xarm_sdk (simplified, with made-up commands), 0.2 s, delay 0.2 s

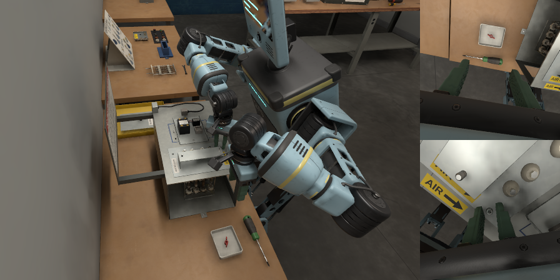R 316 64 976, -1 0 -100, 86 -51 -1, 20. L 369 364 1093, 0 -1 -100, -1 -100 1, 64. Base. Camera 618 822 1715, -24 -71 -66, -96 27 6
right.set_servo_cartesian([315.9, 64.4, 975.6, -179.4, 0.4, 59.0])
right.set_gripper_position(151)
left.set_servo_cartesian([369.4, 364.0, 1093.5, 179.6, 0.0, -0.8])
left.set_gripper_position(493)
base.move(0.0, 0.0, 0.0)

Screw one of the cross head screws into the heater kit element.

right.set_servo_cartesian([315.9, 64.7, 975.5, -179.6, 0.3, 114.4])
left.set_servo_cartesian([369.5, 364.0, 1093.6, 179.6, 0.0, -0.8])
base.move(0.2, 0.0, 0.0)
